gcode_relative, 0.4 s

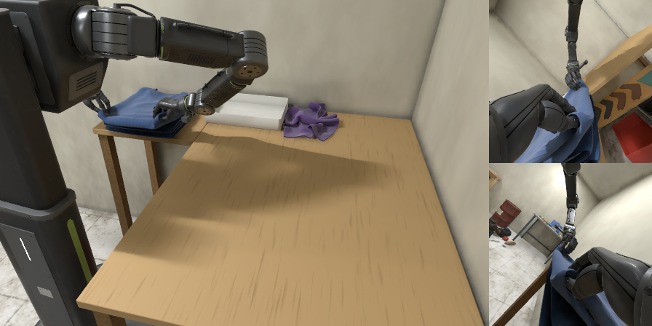R 370 -90 77, 3 56 -83, 4 83 56, 0, tips 14 40 101, 17 52 106, 2 50 105, -11 46 103, -24 46 92. L 357 124 78, 12 -55 -83, -18 81 -56, 0, tips 13 -32 106, 18 -45 106, 4 -45 107, -11 -40 103, -24 -40 92. Base. Camera -588 -723 612, 80 27 -54, 32 -95 0

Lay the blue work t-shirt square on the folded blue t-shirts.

T1 G91 G1 X-1.7 Y-0.1 Z0.5
T2 G91 G1 X-1.4 Y-0.3 Z-0.2 A0.0 B0.0 C0.0 S0.0
